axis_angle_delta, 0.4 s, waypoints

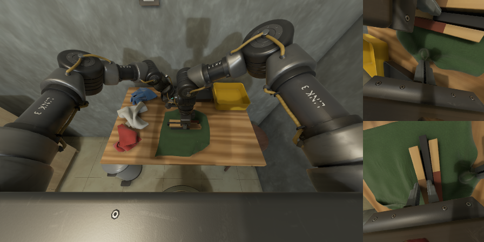R 494 -18 35, 0 0 -100, 100 -1 0, 19. L 618 -6 45, -1 -53 -85, 1 85 -53, 2. Base. Head 0 55. Camera 122 0 602, 57 0 -82, 0 -100 0

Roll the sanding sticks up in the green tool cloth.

right position: 0.0 0.0 -0.1; gripper: 3.4
left position: 0.0 0.0 0.0; gripper: 0.3
base: 0.0 0.0 0.0
